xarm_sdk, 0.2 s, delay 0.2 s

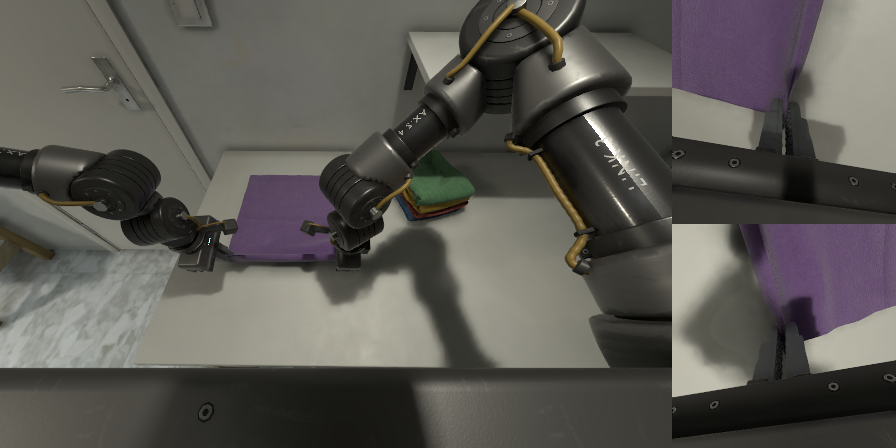R 404 -18 41, 22 6 -97, 98 -1 22, 6. L 404 269 41, 20 -15 -97, -98 0 -20, 6. Base. Head 0 54. Camera 123 1 572, 58 0 -81, 0 -100 0
right.set_servo_cartesian([404.4, -18.4, 41.0, 167.5, -3.6, 90.4])
right.set_gripper_position(46)
left.set_servo_cartesian([403.7, 269.0, 41.0, -168.3, -8.2, -92.0])
left.set_gripper_position(43)
base.move(0.0, 0.0, 0.0)
head.move(0.0, 54.5)

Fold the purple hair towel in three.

right.set_servo_cartesian([423.7, -19.6, 91.5, 170.6, -2.8, 90.3])
right.set_gripper_position(0)
left.set_servo_cartesian([424.2, 269.7, 92.0, -172.4, -8.0, -91.4])
left.set_gripper_position(0)
head.move(-0.1, 54.4)
